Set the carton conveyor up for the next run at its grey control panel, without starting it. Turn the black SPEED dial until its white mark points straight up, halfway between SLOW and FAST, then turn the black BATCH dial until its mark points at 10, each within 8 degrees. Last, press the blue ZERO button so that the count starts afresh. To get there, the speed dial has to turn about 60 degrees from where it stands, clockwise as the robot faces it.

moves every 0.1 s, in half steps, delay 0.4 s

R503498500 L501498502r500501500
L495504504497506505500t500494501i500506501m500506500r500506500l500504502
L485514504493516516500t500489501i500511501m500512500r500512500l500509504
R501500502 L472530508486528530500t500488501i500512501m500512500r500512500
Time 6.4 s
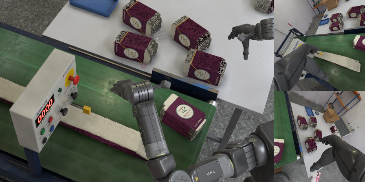C553 R621818547500600500462500592096t515488623i521606624m504606625r487607622l472604602e707787541 L511820476500600500538500408096t515512623i521394624m504394625r487393622l472396602e545806389

L459542511481538540500t500487500i500512500m500512500r500512500
L451552513476546549500t500488500i500511500m500512500r500512500l501505503
L446558514474552556500t500498500i500499500m500501500r500505500l501507503
L446558514471554561500t500489500i500505500m500503500r500506500l501510503
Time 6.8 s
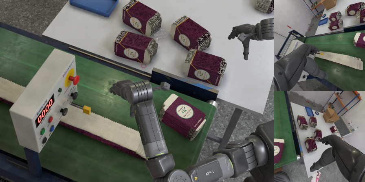C553 R621818547500600500462500592096t515488623i521606624m504606625r487607622l472604602e707786541 L509822476493600497532500405086t515504624i521404626m504403625r487402622l472402605e544807390

L445558513469554563500t500497500i500503500m500503500r500502500l500506501
L447558511468552561500t500496500i500503500r500503500l500504500
L447558511467552560500t500498500i500501500m500501500
L447556511465550561500t501487499i500506500m500503500
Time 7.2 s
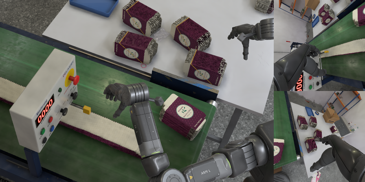C553 R621818548500600500462500592096t515488623i521606624m504606625r487607622l472604602e707787541 L496833478454588489499487401066t515492625i521412626m504412625r488414622l473411609e541812392

L448556510462550561500t500501500i500502500m500502500
L448554507462550561500
L450550506461550559500
L451546507461548556500
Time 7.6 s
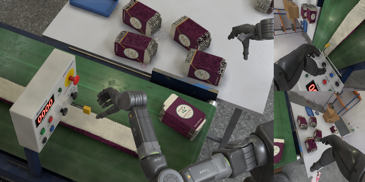C553 R621818547500600500462500592096t515488623i521606624m504606625r487607622l472604602e707787541 L485843480424564493478464409056t515487625i521416626m504416625r488417622l473415609e541813392

L454544508459546553500
L458540507464542547500
L464532504468536540500
L473522502476528531500
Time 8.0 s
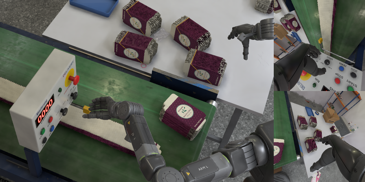C553 R621818548500600500462500592096t515488623i521606624m504606625r487607622l472604602e707787541 L474852482405529510472433431056t515488625i521418626m504417625r488417622l473415609e541812392

L483514501484520521500
L491506502491512511500
L497502500
L500498500498500501500
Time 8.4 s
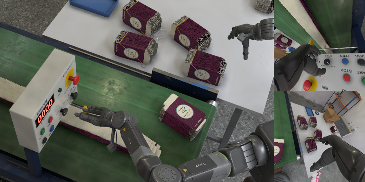C553 R621818548500600500462500592096t515488623i521606624m504606625r487607622l472604602e707787541 L466859484405505532481412457056t515489625i521418626m504417625r488417622l473415609e540813394

hold
hold
hold
hold
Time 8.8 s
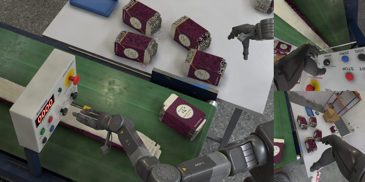C553 R621818547500600500462500592096t515488623i521606624m504606625r487607622l472604602e707787541 L464860485408500539484408463056t515489625i521418626m504417625r488417622l473415609e539813395

hold
L504496502
L504494502
hold
L503496500
hold
Lm500501500l500501500
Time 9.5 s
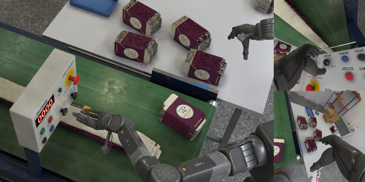C553 R621818548500600500462500592096t515488623i521606624m504606625r487607622l472604602e707787541 L464860485408500538485408463056t515489625i521418626m504417625r488417622l473415609e539813395

L493500504t500496500i500504500m500505500r500505500l500505500
L477502509m500505500l500505500
L462504517500502500500t500495500i500505500m500505500r500505500l500505500
L453502522t500496500i500505500m500505500r500505500l500505500
L456500519t500496500i500506500m500505500r500505500l500505500
L466500516t500496500i500506500m500505500r500505500l500505500
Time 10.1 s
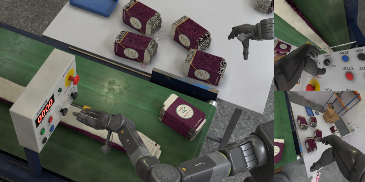C553 R621818547500600500462500592096t515488623i521606624m504606625r487607622l472604602e707787541 L463860485408500538485408463054t515488625i521418626m504419625r488418622l473417609e539813395

L479498510t500496500i500506500m500505500r500505500l500505500
L491498505t500495500i500507500m500505500r500505500l500505500
L497496503t500495500i500507500m500505500r500505500l500505500
Lt500495500i500502500m500505500r500505500l500505500
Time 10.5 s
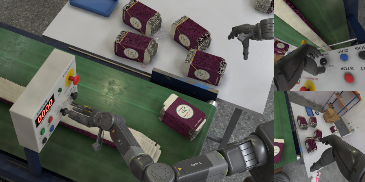C553 R621818548500600500462500592096t515488623i521606624m504606625r487607622l472604602e707787541 L455861488408500539484408463042t515483625i521425626m504426625r488425622l473424609e536820399

L500496500t499500500i500501499m500505500r500505500l500505500
L500496500m500506500r500505500l500505500
Lt500492499i500507499m500502499r500506500l500505500
Lt501484496i500511498m500503498
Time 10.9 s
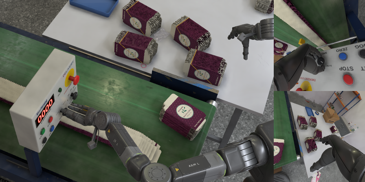C553 R621818548500600500462500592096t515488623i521606624m504606625r487607622l472604602e707787541 L452861490408500539484408463031t515478625i521432626m504432625r488431622l473430609e534824401

Lt502482496i500511498
Lt502482496i499511497m500505498l500501500
L503498500491500505500t502484496i499512497r500501500
L504498499473500512500t502483496
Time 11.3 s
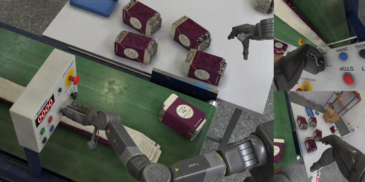C553 R621818548500600500462500593096t515488623i521606624m504606625r487607622l472604602e707787541 L451861490408500539484408464029t515478625i521433625m504435626r488438622l472437609e534825401

L504498499450500521500i499513497
L503498500431500530500
L503498500418500536500t501480495i499514496m501506498
L504498499412498538500t501478494i499514496
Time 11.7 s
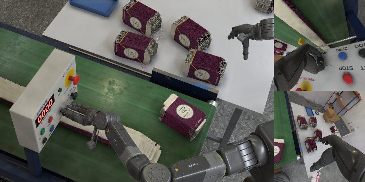C553 R621818548500600500462500592096t515488623i521606624m504606625r487607622l472604602e707787541 L451861490408500539485408465026t515475624i521433626m504434625r488441622l472439609e534825401

L504496499418498536500t501478493
L506496500429498531500
L506496500447498524500i499514495
L504496499462498517500
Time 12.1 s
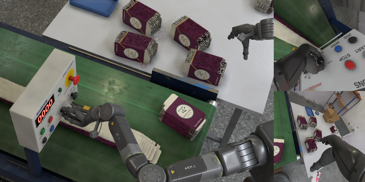C553 R621818548500600500462500592096t515488623i521606624m504606625r487607622l472604602e707787541 L451861490408500540502400505025t516475625i521434626m504435625r488441622l472439609e532837407

L504496499479500510500
L504498499491500505500
hold
hold
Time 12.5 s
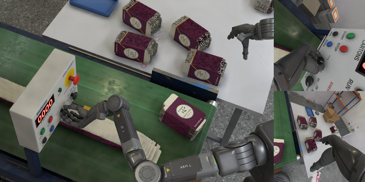C553 R621818548500600500462500592096t515488623i521606624m504606625r487607622l472604602e707787541 L451861490408500539521416551025t516474624i521434626m504435625r488441622l472439609e531848417

L506498498t500480495
L509498498t500491498i500507499m500503499
L515498496t500500499i500499500m500499500
L523496491t500501500r500499500l500499500
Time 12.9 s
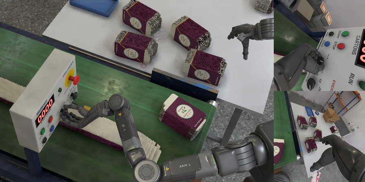C553 R621818548500600500462500592096t515488623i521606624m504606625r487607622l472604602e707787541 L451861490408500539525423558025t516474624i521434626m504435625r488441622l472439609e531849418

L535496486t500501500i500499500m500499500r500498500l500498500
L543494489t500501500i500499500m500498500r500497500l500497500
L544498499502500499500t500505500i500495500m500493500r500491500l500491500
L541500520505500496500t499509500i500490499m500489500r500482500l501486501
L535498538507500496500t499509500i500489499m500488500l501485500
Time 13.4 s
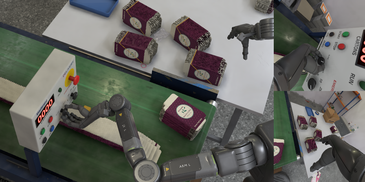C553 R621818548500600500462500592096t515488623i521606624m504606625r487607622l472604602e707787541 L453861489408500539525423559028t516476624i521431626m504434626r488441622l472439609e531849417

L531496555510500497500r500489500l500489500
L528496560510500497500i500497500r500495500l500493499
L525496557510500497500
L523498552507500496500
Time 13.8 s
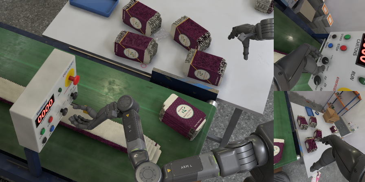C553 R621818547500600500462500592096t515488623i521606624m504606625r487607622l472604602e707787541 L461861489408500539524422558038t516480624i521427626m504427626r488431622l472429610e531847415

L518498540506500498500
L513498528504500499500
L509496513
hold
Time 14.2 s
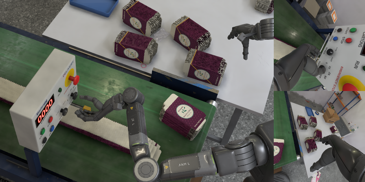C553 R621818548500600500462500592096t515488623i521606624m504606625r487607622l472604602e707787541 L466861500408500539522418552052t515486624i521419625m504419626r488420622l473418609e531854424

hold
hold
hold
hold
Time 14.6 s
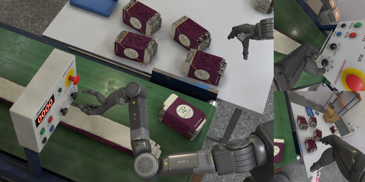C553 R621818548500600500462500592096t515488623i521606624m504606625r487607622l472604602e707787541 L468861506408500539521416550052t515487624i521420625m504419626r488419622l473417609e532857430

L503496497
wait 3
L487498506t500496500i500503500m500503500r500503500l500504500
L471496512t500494500i500505500m500506500r500505500l500506500
L463496515t500494500i500505500r500505500l500506500
L468496514t500496500i500505500m500506500r500505500l500506500
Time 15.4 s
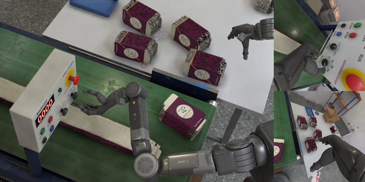C553 R621818548500600500462500592096t515488623i521606624m504606625r487607622l472604602e707787541 L468861506408500539521416550052t515487624i521420625m504419626r488419622l473417609e532857430

L479498510t500496500i500505500m500506500r500505500l500506500
L491496505i500505500m500506500r500506500l500505500
L497496500t500497500i500505500m500506500r500506500l500505500
L500496500t500496500i500505500m500506500r500506500l500505500
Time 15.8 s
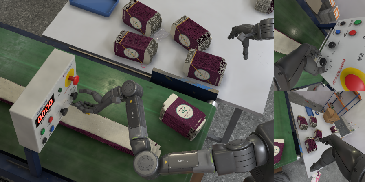C553 R621818548500600500462500592096t515488623i521606624m504606625r487607622l472604602e707787541 L463861508408500539521416550042t515482624i521424625m504424626r488424622l473423609e532857433

Li500505500m500506500r500506500l500505500
Lt499500500i500501500m500501499r500506500l500505500
Lt500492499i500504499m500502499
Lt501484496i499508498m500504498
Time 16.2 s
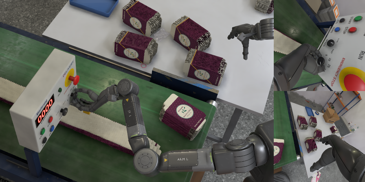C553 R621818548500600500462500592096t515488623i521606624m504606625r487607622l472604602e707787541 L460861509408500539521416550032t515478624i521430625m504432626r488431622l473429609e532858435

Lt502478494i499511497m500506498
L502496499502500499500t502480494
L503498497515500493500t502479494i500513496m500509497r500502500l500502500
L503498497532500486500t502480494
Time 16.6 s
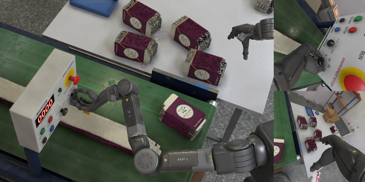C553 R621818548500600500462500592096t515488623i521606624m504606625r487607622l472604602e707787541 L460861509408500539521416550029t515477624i521432626m504434626r488438622l472435609e532858435

L503498497554500477500
L504498499572500470500
L504496499579500467500
L504496499582500464500
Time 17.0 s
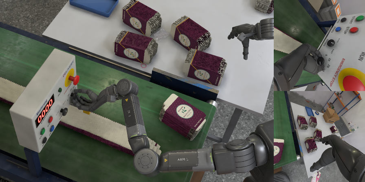C553 R621818548500600500462500593096t515488623i521606624m504606625r487607622l472604602e707787541 L460861510408500539519413545026t514475624i522433625m503434625r488439622l472437609e532857435

L504496499581502465500
L503496497582502464500
L503498497581502465500
L504496499581500465500t505479494i498512497e522540461
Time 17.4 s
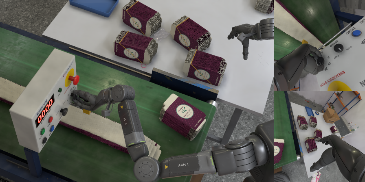C553 R621818548500600500462500592096t515488623i521606624m504606625r487607622l472604602e707787541 L460861510408500538497400493026t514475624i522433625m503435625r488440622l472438609e532858425

L504496499569500470500
L504498499557500475500
L503498497541500483500
L503498497528500489500
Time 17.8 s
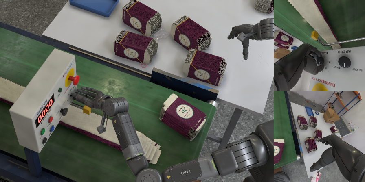C553 R621818548500600500462500592096t515488623i521606624m504606625r487607622l472604602e707787541 L460861510408500539478418448026t514475624i522433625m503435626r488440622l472438609e533859417

L503498497515500496500
hold
hold
L506498498t502485496i499510497m501506498
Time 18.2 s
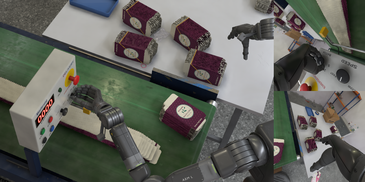C553 R621818548500600500462500592096t515488623i521606624m504606625r487607622l472604602e707787541 L460861510408500539467446423026t516474624i521432626m503435626r488440622l472438609e538868414

L512498495t501495499i500504499m500502499
L523498491t500501500i500499500m500499500r500499500l500499500
L534498484t500501500i500499500r500498500l500498500
L535496470t500503500i500497500m500498500r500497500l500497500
L525498455497500500500t500507500i500494500m500492500r500491500l500490500
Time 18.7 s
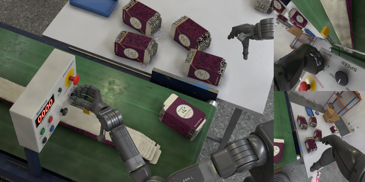C553 R621818548500600500462500592096t515488623i521606624m504606625r487607622l472604602e707787541 L460861509408500539467450420026t515474624i521432626m503435626r488440622l472438609e539870414

L504500428496500501500t500509501i500492500m501489500r500485500l499485500e524512451
L485502402494500502500t500506501l500487500e530512446
L467504387493500504500i500497500r500492500e531510447
L457502384493500504500
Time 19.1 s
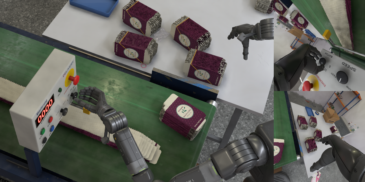C553 R621818548500600500462500592096t515488623i521606624m504606625r487607622l472604602e707787541 L464861506408500539467450420028t515475624i521430626m503433626r488438622l472436609e541872410

L455504389493498504500
L458502402494498502500
L468500422494498502500
L477500446
